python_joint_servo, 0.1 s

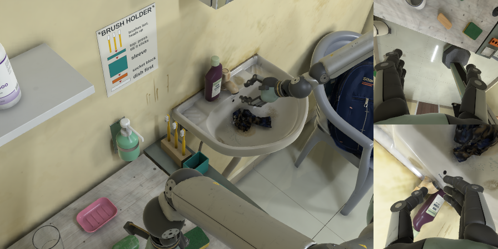R joints 84 67 -122 111 -1 -46 -33, 631 -356 138, 81 -8 -58, -38 69 -62, 32, tips 0 -26 145, 23 24 146, 0 24 147, -23 23 147. L joints -18 133 9 109 -62 33 -142, 460 446 339, 0 0 -100, 0 -100 0, 126, tips 0 76 145, 23 -74 147, 0 -74 147, -23 -74 147. Torso joints 860. Base. Camera 233 755 1259, 34 -57 -75, -85 -53 1
right.servo_j([1.471, 1.161, -2.135, 1.935, -0.017, -0.799, -0.582])
right.gripper.move(0.032)
right.move_thumb(0.000, -0.026, 0.145)
right.move_index(0.023, 0.024, 0.146)
right.move_middle(0.000, 0.024, 0.147)
right.move_ring(-0.023, 0.023, 0.147)
left.servo_j([-0.320, 2.316, 0.161, 1.901, -1.078, 0.576, -2.476])
left.gripper.move(0.126)
left.move_thumb(0.000, 0.076, 0.145)
left.move_index(0.023, -0.074, 0.147)
left.move_middle(0.000, -0.074, 0.147)
left.move_ring(-0.023, -0.074, 0.147)
torso.move(0.860)
base.move(0.000, 0.000, 0.000)

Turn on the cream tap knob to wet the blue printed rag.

right.servo_j([1.449, 1.188, -2.142, 1.941, 0.123, -0.775, -0.833])
right.gripper.move(0.031)
right.move_index(0.023, 0.024, 0.147)
right.move_ring(-0.023, 0.024, 0.146)
